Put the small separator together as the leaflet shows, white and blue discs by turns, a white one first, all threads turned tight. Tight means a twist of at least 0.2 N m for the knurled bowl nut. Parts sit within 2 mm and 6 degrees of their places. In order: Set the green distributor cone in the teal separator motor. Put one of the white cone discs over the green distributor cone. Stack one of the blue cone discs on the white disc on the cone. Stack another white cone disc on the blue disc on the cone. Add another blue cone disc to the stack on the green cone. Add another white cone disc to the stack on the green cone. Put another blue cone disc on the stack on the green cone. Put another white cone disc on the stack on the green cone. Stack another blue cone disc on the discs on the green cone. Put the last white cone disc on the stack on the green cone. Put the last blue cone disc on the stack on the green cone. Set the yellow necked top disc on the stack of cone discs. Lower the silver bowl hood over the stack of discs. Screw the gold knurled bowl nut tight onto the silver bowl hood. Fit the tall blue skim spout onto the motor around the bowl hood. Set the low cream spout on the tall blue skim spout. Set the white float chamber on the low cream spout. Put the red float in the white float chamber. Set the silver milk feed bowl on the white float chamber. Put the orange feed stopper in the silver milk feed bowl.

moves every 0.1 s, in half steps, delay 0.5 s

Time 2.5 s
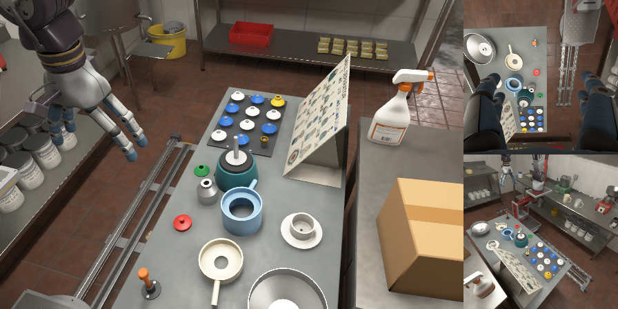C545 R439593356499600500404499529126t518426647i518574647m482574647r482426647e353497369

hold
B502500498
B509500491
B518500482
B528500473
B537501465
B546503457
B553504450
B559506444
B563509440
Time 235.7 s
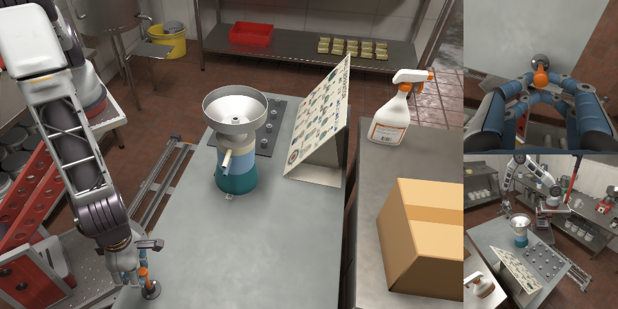C545 R439679335500600500506500400018t518484646i518517646m482506642r482494642e417536378

R541422566
R546426572
R544426575502500499500
R544428575
R544428575
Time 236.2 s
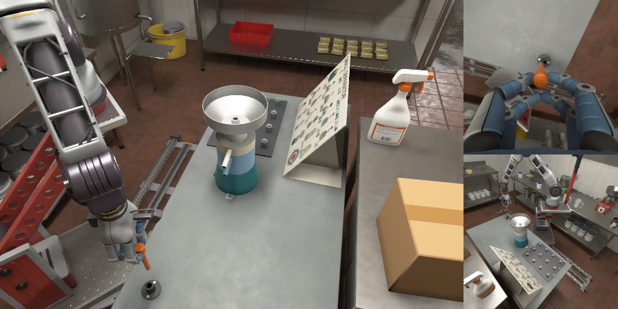C545 R443657342500600499506499400018t518484646i518517646m482506642r482494642e414520393

R547428576
R546426574
R544426575
R544426575
R546426574
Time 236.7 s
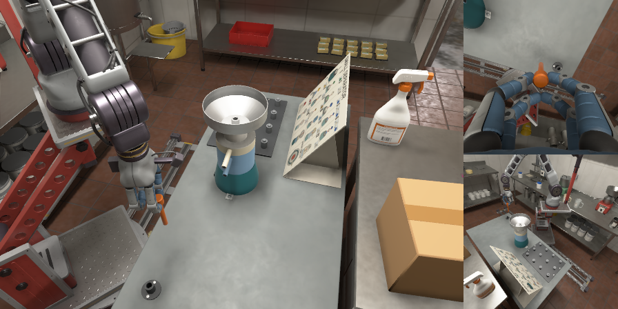C545 R455637362500600500506500400018t518484646i518517646m482506642r482494642e413507413

R546426574
R544426575
R546428574
R546428574
R546430574
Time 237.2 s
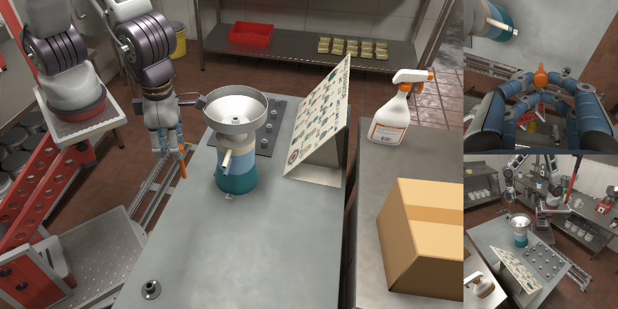C545 R467618382500600500506500400018t518484646i518517646m482506642r482494642e408499431

R546438579
R550454584
R552482585
R551514585
R546546579
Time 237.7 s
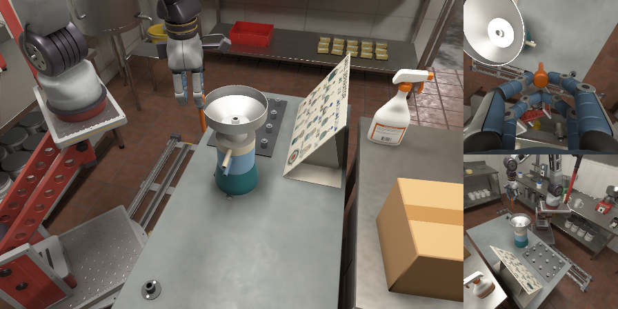C545 R478598402500600500506500400018t518484646i518517646m482506642r482494642e403496442

R539570566
R527582547
R515582528
R507568512
R503546503
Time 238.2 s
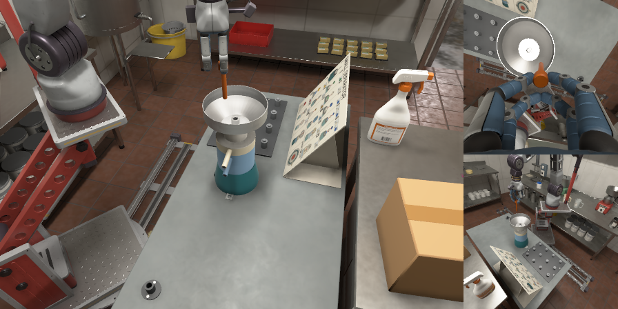C545 R491597424500600499506500400018t518484646i518517646m482506642r482494642e408497447

R500522500
R497508499
R500502500
hold
hold
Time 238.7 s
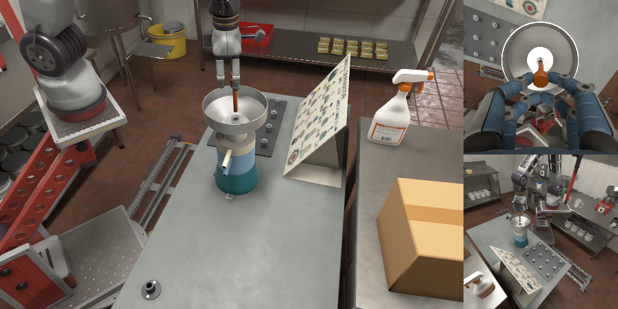C545 R495615431500600500506500400018t518484646i518517646m482506642r482494642e419501447

R499500503
R499504503
R499508503
R499514503
R498516501
R500518500
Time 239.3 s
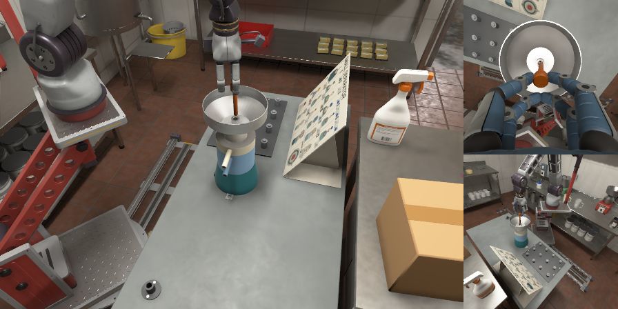C545 R495616431500600500506500400018t518484646i518517646m482506642r482494642e419501447

R500522500
R500524500
R500520500
R500514500
R500508500
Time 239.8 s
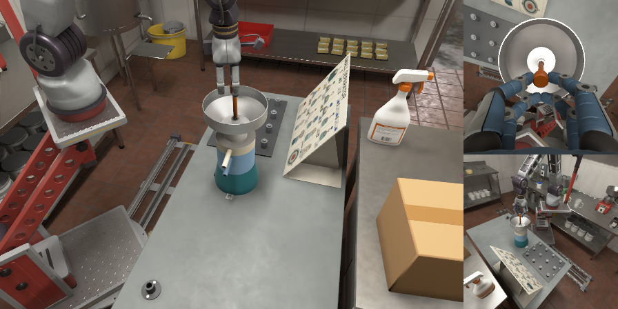C545 R495619431500600500506500400018t518484646i518517646m482506642r482494642e421501446

hold
hold
hold
Rt500507497i500490497m500496498r500504498
R500498500t500501500i500499500m500499500r500501500
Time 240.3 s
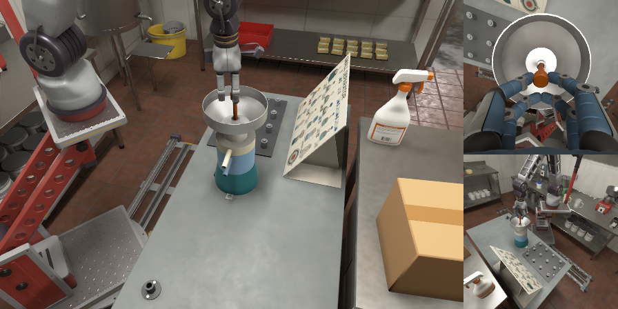C545 R495624432500600500506500400018t518484646i518517646m482506642r482494642e423503446

R500496500t500499500i500501500m500501500r500499500
R500496500
R500496500t500499500i500500499m500501500r500499500
R500496500t500499500i500501500m500501500r500499500
R500492500t500495500i500505500m500505501r500495501
R500488500t500491499i500509500m500514502r500486502
R500482500t500489500i500512500m500519503r500481503
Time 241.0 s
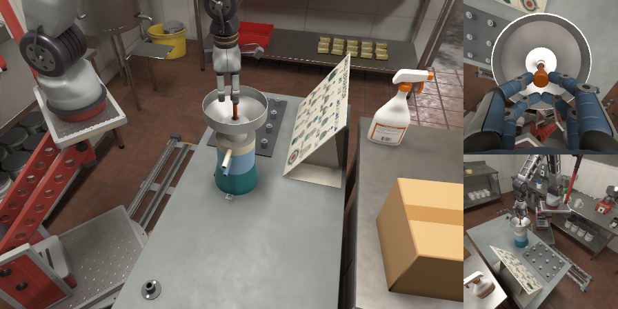C545 R495624431500600500506500400022t518482647i518519646m482507643r482493643e423503446

R500476500t500489500i500512500m500520502r500480502
R496458500t500489501i500512501m500517502r500482502
R489440498t500489500i500512500m500515501r500485501
R469428497t500490500i500511500m500513501r500487501
R452430497t500494500i500506500r500492500
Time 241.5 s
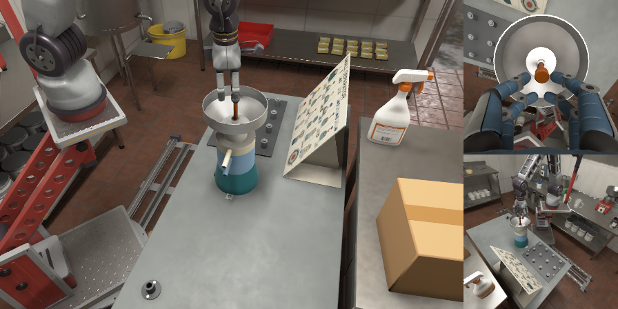C545 R495621431500600500506500400038t518473646i518527646m482519645r482481645e422502446

R441442497i500502500
R445458498
R461474498
R478486498
R491494499
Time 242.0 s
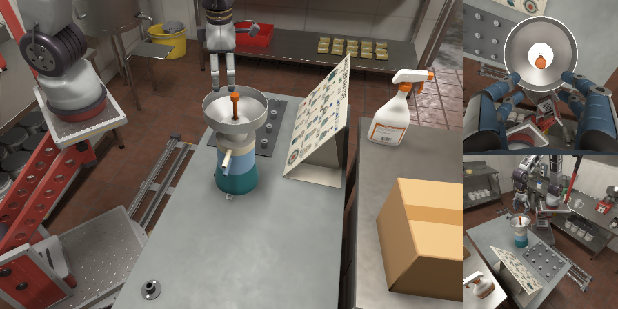C545 R489606431500600500506500400070t518458647i518543646m482541647r482459647e409497448

hold
hold
hold
hold
hold
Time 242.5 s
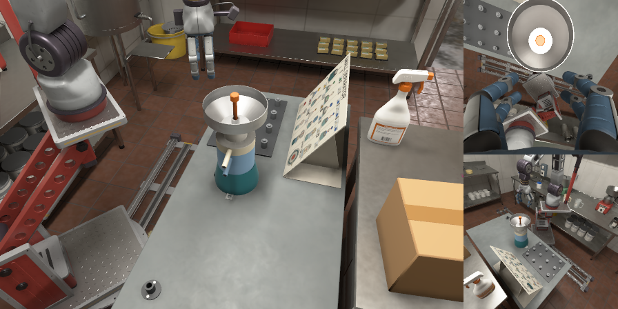C545 R480599431500600500506500400070t518457647i518543646m482543647r482457647e398494450

hold
hold
hold
hold
hold
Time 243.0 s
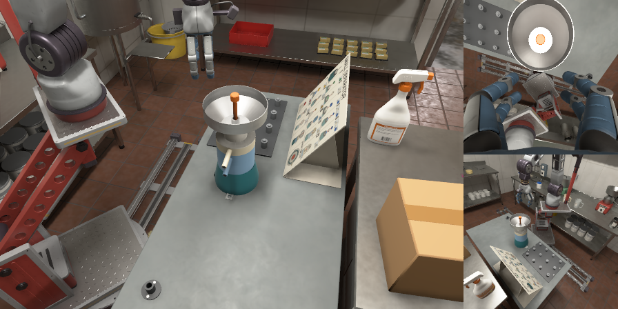C545 R480599431500600500506500400070t518457647i518543646m482543647r482457647e398494450

hold
hold
hold
hold
hold
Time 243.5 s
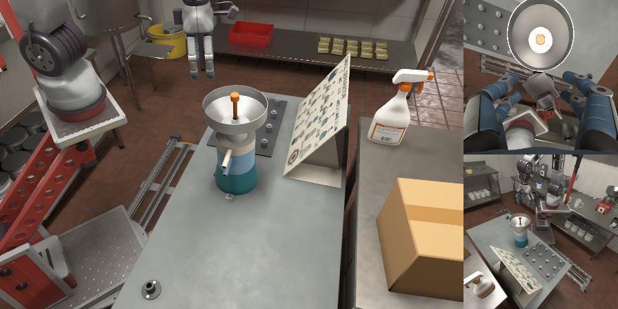C545 R480599431500600500506500400070t518457647i518543646m482543647r482457647e398494450

hold
hold
hold
hold
hold
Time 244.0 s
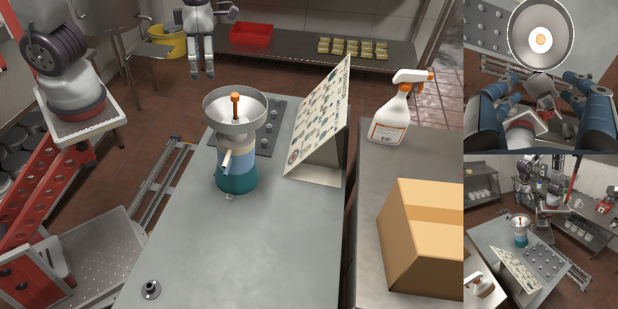C545 R480599431500600500506500400070t518457647i518543646m482543647r482457647e398494450

done
